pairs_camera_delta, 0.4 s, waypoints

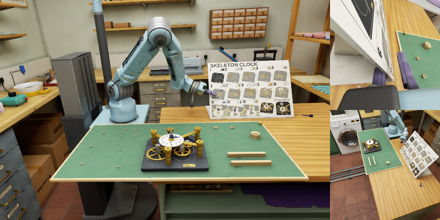R 255 -78 1141, 92 39 -11, -6 -13 -99, 22. Base. Camera 482, -5 -92 -38

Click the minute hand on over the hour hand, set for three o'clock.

position x=+6 y=+11 z=-7 rotation rx=-0.2 ry=+0.0 rz=+0.0 grip=-8
